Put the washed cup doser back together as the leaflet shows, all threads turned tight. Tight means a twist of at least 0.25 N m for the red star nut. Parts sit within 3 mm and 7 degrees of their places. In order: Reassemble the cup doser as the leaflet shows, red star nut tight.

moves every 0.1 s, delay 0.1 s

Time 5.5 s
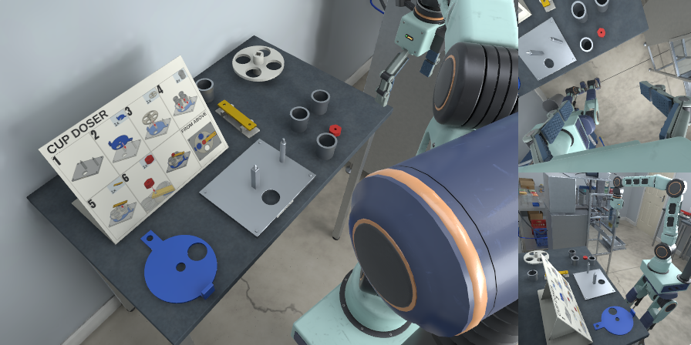C554 R580657424500600499579501562138e563579338

hold
B500499500
B501496501
B503492503
B505488505
B506484506
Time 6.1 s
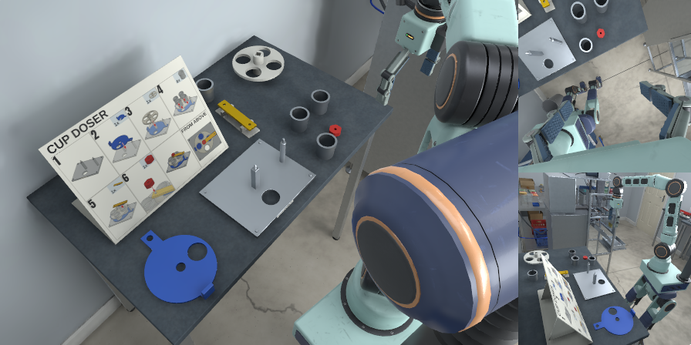C554 R581657425500600499578501562138e564579340

B507480507
B508476509
B509474510
B510471511
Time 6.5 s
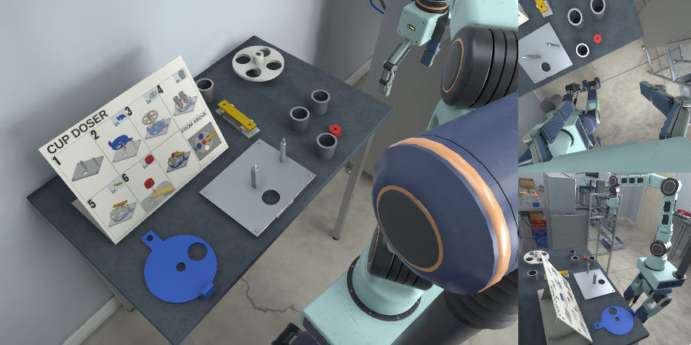C554 R583657433500600499577501564138e568579347

B511469512
B512466512
B513465513
B514464514
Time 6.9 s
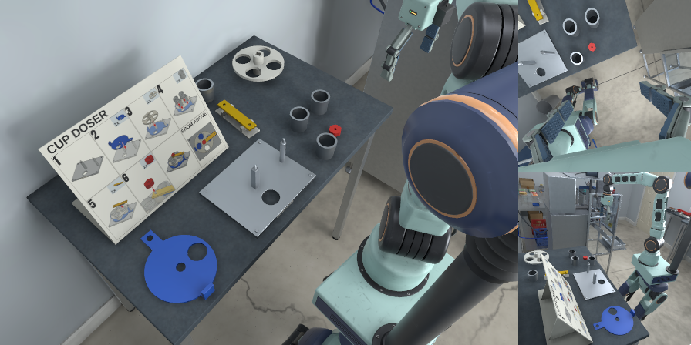C554 R587657446500600499575501567138e575579360

B514463514
B513463514
B513462514
B513463514
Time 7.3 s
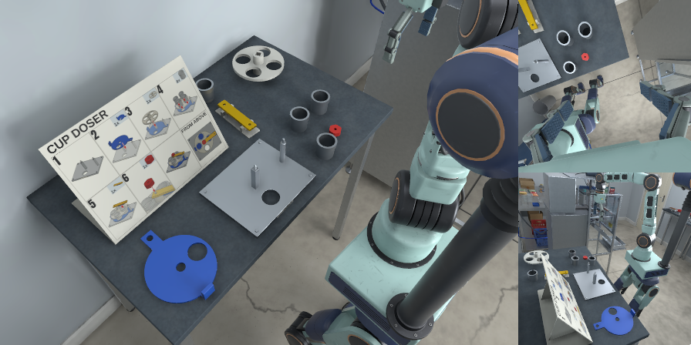C554 R590657462500600499572501570138e582579375

B513463513
B513465513
B513467513
B512469512
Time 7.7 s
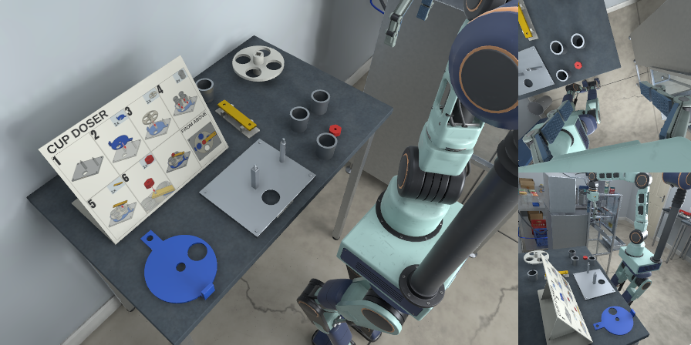C554 R593657477500600499569501573138e589579390

B510471510
B509474509
B508477509
B507480508
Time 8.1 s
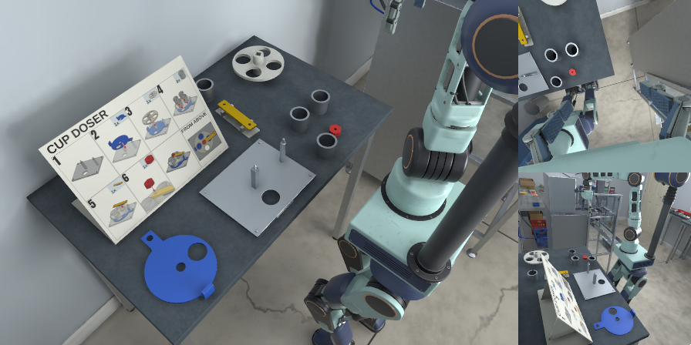C554 R595657490500600499566501575138e593579403

B506484506
B504488504
B502492503
hold
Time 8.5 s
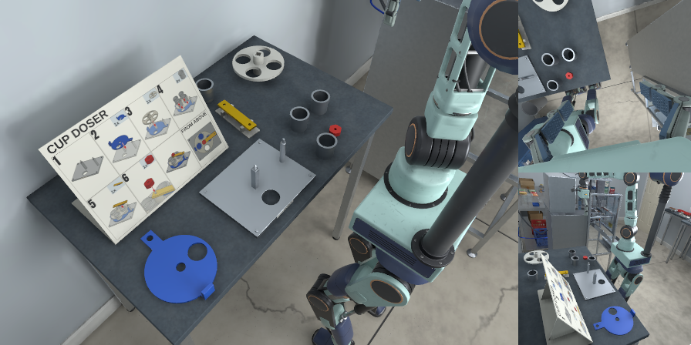C554 R596657497500600499565501576138e596579410

hold
hold
hold
hold
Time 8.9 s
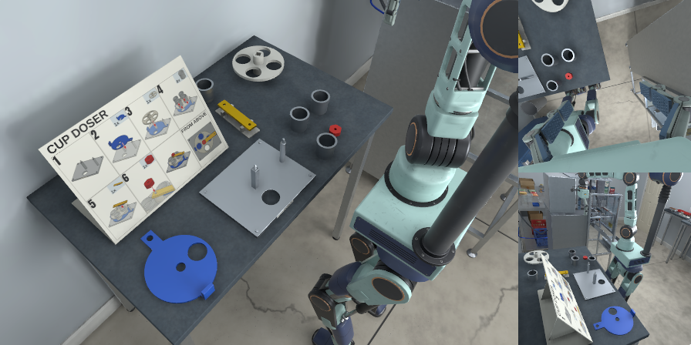C554 R596657498500600499565501576138e596579410

R490506500500498500460
R478512500500495500460
R467518499500492499460
R459523497500491499460
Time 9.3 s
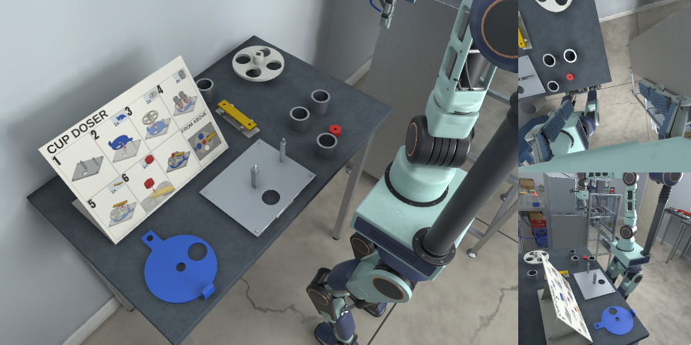C554 R592660498500600499562501579131e596579411

R454525492499490499460
R453524487499489499460
R454523482499489499460
R456522478499489498460
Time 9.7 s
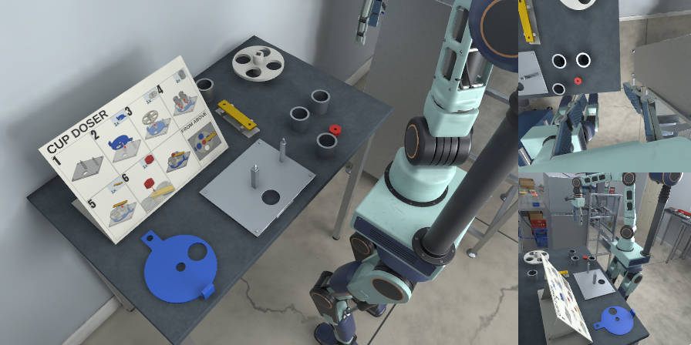C554 R572670495502600498549500587076e593579413

R457521474499489498472
R459520471499489498500
R462518467499489497500
R463517464499490497500
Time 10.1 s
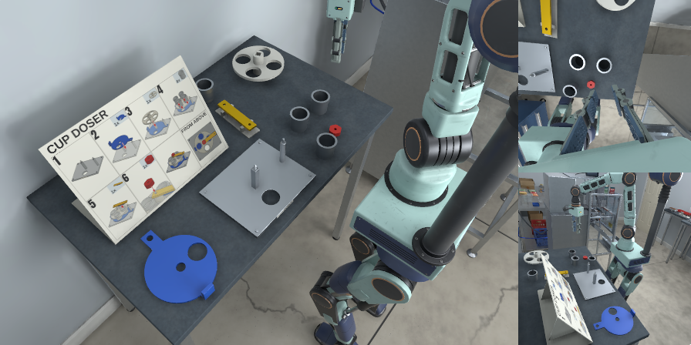C554 R553680484507600497534500594034e589580413

R465515461499490498500
R467514459499490498500
R469512458499490498500
R470512456499490499500
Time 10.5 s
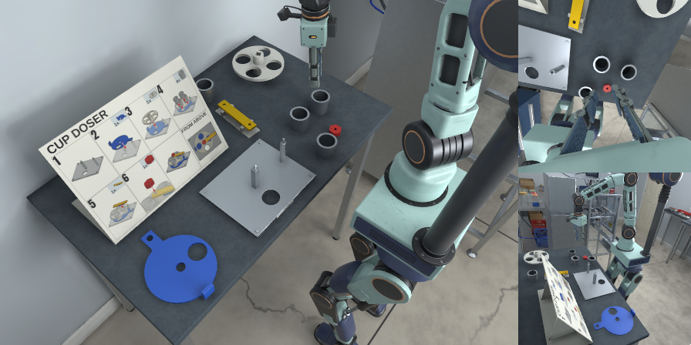C554 R538687467512599498518500598034e586580412

R471511455499490499500
R472510454500491499500
R473509453500491500500
R475509452499490500500
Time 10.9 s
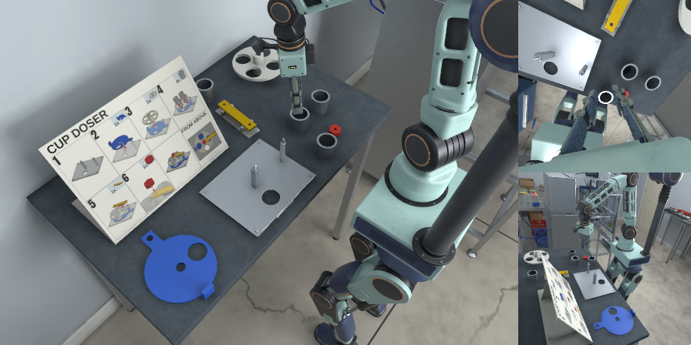C554 R525692447515599500504499600034e582580410

R475508451499490500500
R475508452499491500500
R476508452499491501500e487504505
R477509452499490502500e485504506
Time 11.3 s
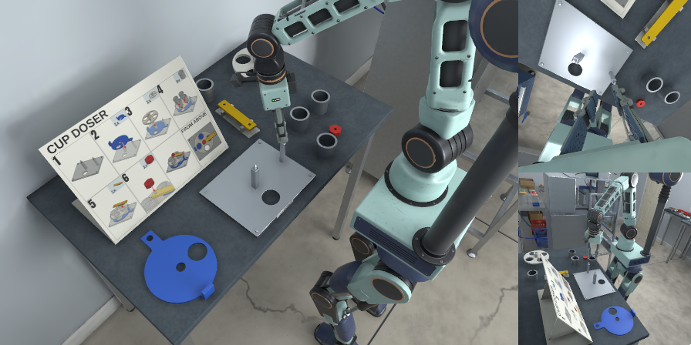C554 R514695426515599502489500599034e577581410

R476509452499490502500
R476509451499490502500
R476509451499491503500
R476509452498491503500
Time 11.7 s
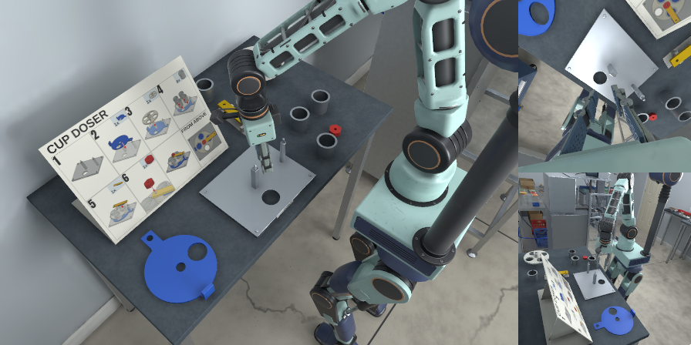C554 R503699405513599504474500597034e568583412

R476510452498490503500
R475511452498490503500
R476511452498490504500
R476511452498490504500
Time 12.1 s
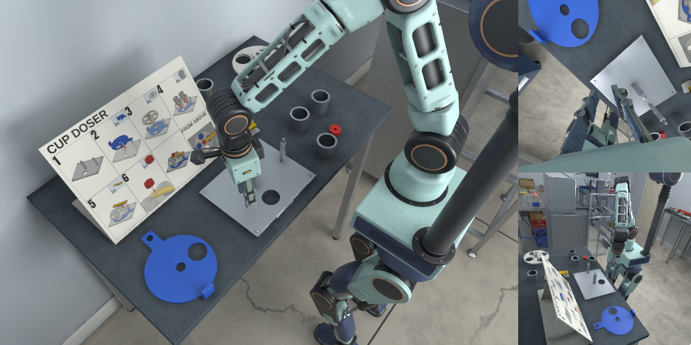C554 R492704383509600504460500592034e555588411

R476511452498490503500
R476511452498490503500
R476512452498490503500
R477513453498489503500
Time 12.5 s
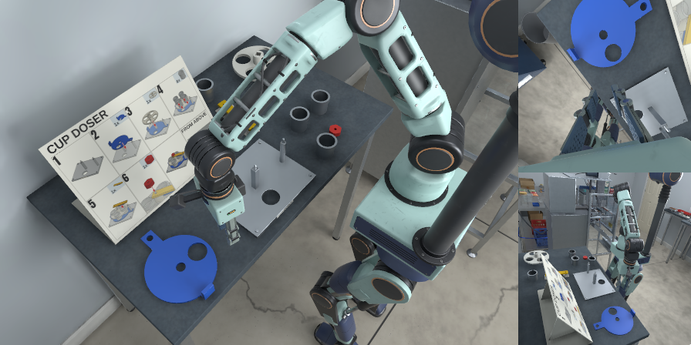C554 R482709362504600503446500584034e541596405

R478518456498488503500e471526484
R480521461498487502500
R486521474498489501500
R493518487499491501500
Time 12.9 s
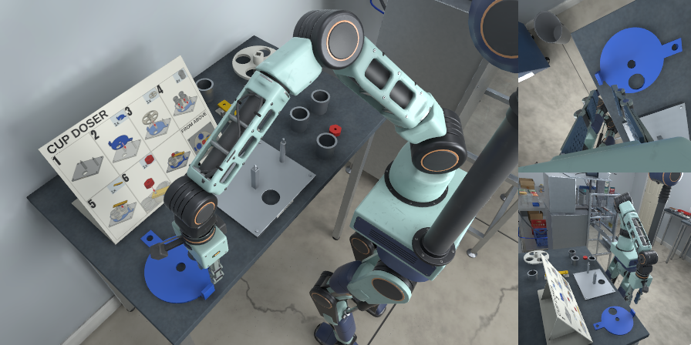C554 R472716343501600501432500573034e528607397

R498510496
R499503500499498501500
hold
hold
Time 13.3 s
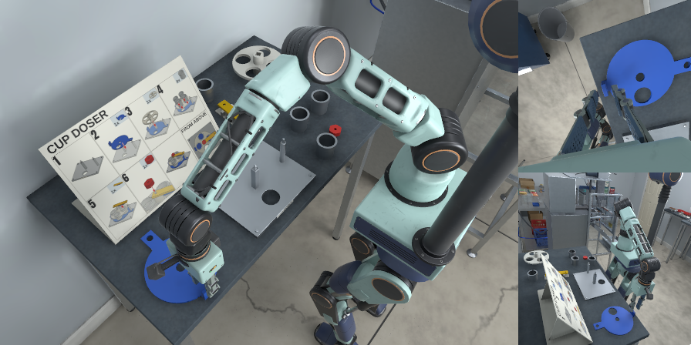C554 R470721339501600500426500567034e525611396

R501507501
R502514501
R501517501
R500517500
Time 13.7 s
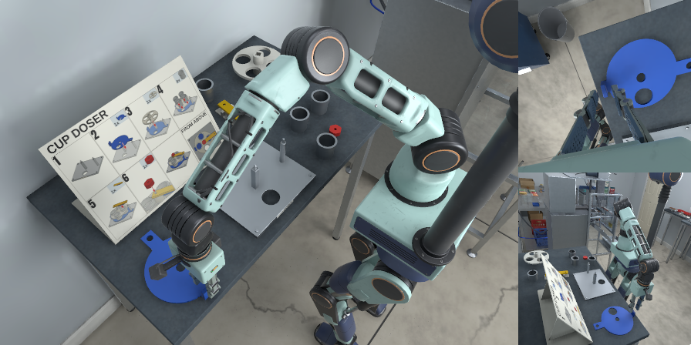C554 R471724340500600500426500567034e524612396

R500516500
R500515500501500500467
R500510500
R500505500
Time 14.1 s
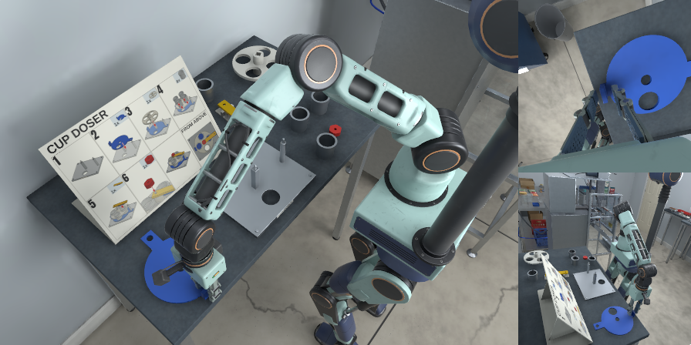C554 R471731340501600500426500567032e522615394

hold
hold
hold
R500489500500502500500
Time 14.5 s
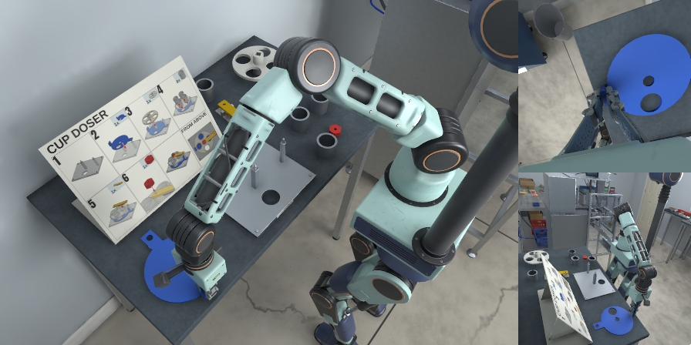C554 R471733340500600501426500567009e521616394

R500477502500505500500
R501468508500511501500
R502465515500516500500
R502468524500518500500
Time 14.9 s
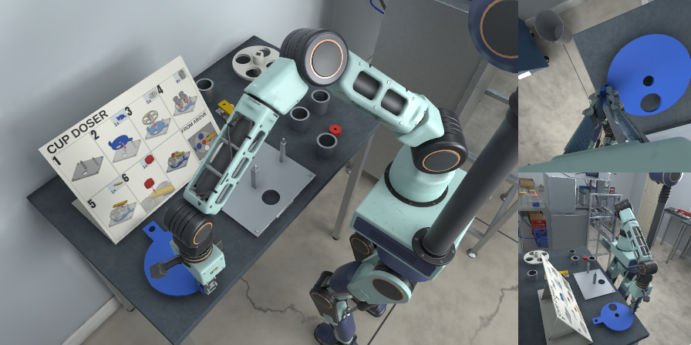C554 R471724341500600500432500574009e525611395

R503474530501518499500
R503477532501519499500
R503477531501519500500
R503478531501519500500
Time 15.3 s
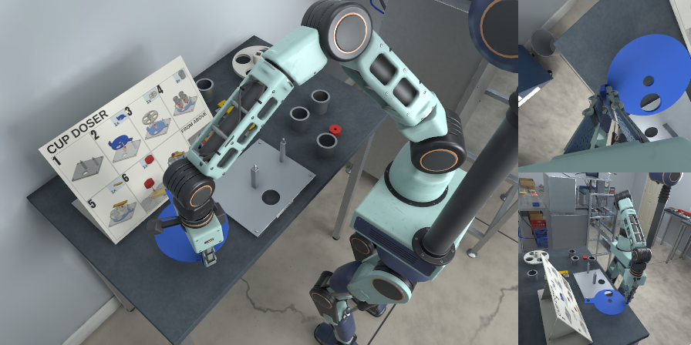C554 R472712353501600500456500590009e534602401

R503478531501519499500e517487512
R503480530501518499500
R503482529501518500500
R505484527501519500500
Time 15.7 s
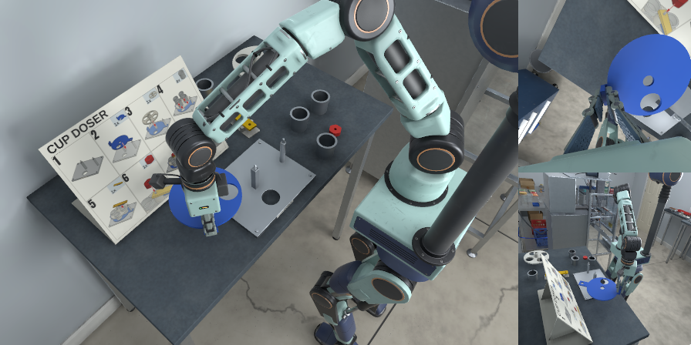C554 R474703367502600500483500599009e542595406

R505487527500519500500
R506490526500518500500
R506493525501519500500
R508496524501519500500
